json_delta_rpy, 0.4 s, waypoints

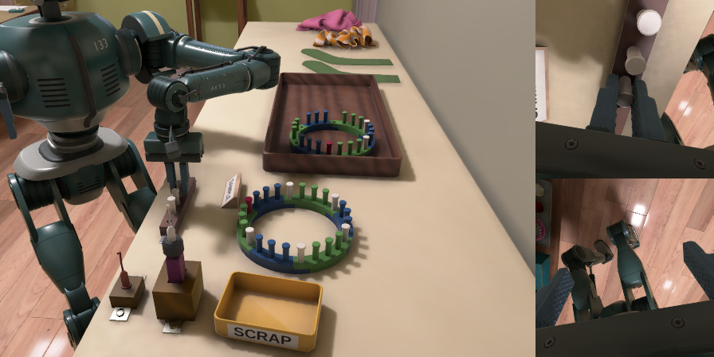R 294 -252 227, 0 0 -100, -28 -96 0, 110. L 401 66 47, 0 0 -100, -69 -73 0, 14. Base. Camera 1136 -317 554, -65 56 -52, 65 76 0

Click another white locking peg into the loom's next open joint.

{"left": {"position": {"x": -0.6, "y": 8.0, "z": 53.3}, "rotation": {"roll": 0.3, "pitch": 0.2, "yaw": 1.5}, "grip": 0.00}, "base": {"forward": 0.2, "left": -0.1, "turn_left": 0.0}}
